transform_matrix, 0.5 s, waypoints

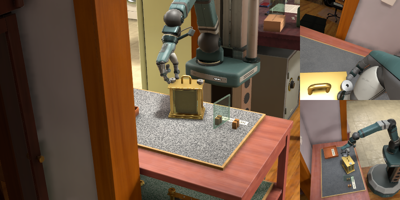R 631 188 163, -4 31 -95, 98 -16 -10, 15, tips 15 25 124, 15 68 125, 7 43 68. Base. Camera 2008 1217 897, -69 -58 -43, -62 78 -5
matrix: 0.184 0.982 -0.041 0.631 0.935 -0.162 0.314 0.188 0.302 -0.096 -0.948 0.163; gripper: 0.015; thumb: 0.015 0.025 0.124; index: 0.015 0.068 0.125; middle: 0.007 0.043 0.068
base: 0.000 0.000 0.000

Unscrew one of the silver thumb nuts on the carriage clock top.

matrix: 0.426 0.827 0.366 0.628 0.499 -0.552 0.668 0.185 0.754 -0.102 -0.649 0.162; gripper: 0.016; index: 0.015 0.069 0.125; middle: 0.007 0.043 0.072
